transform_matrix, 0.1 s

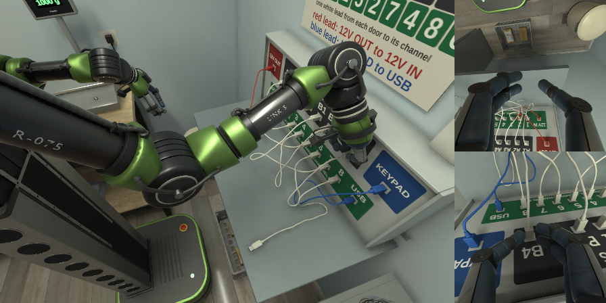R 684 -181 233, 36 12 -93, -2 99 12, 16, tips 0 -16 144, 12 17 146, -12 16 146. L 254 260 164, 36 -8 -93, 21 98 0, 24, tips 0 21 146, 12 -20 146, -12 -20 146. Base. Camera 319 -429 657, 16 63 -76, 95 -30 -5
right matrix: -0.934 -0.023 0.356 0.684 0.020 0.993 0.116 -0.181 -0.357 0.116 -0.927 0.233; gripper: 0.016; thumb: 0.000 -0.016 0.144; index: 0.012 0.017 0.146; middle: -0.012 0.016 0.146
left matrix: -0.908 0.208 0.365 0.254 0.193 0.978 -0.078 0.260 -0.373 -0.001 -0.928 0.164; gripper: 0.024; thumb: 0.000 0.021 0.146; index: 0.012 -0.020 0.146; middle: -0.012 -0.020 0.146
base: 0.000 0.000 0.000

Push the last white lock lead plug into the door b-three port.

right matrix: -0.750 0.216 0.625 0.631 0.430 0.878 0.212 -0.189 -0.503 0.428 -0.751 0.252; gripper: 0.021; thumb: 0.000 -0.019 0.144; index: 0.012 0.019 0.146; middle: -0.012 0.019 0.146
left matrix: -0.907 0.208 0.366 0.252 0.193 0.978 -0.077 0.260 -0.374 0.000 -0.927 0.165
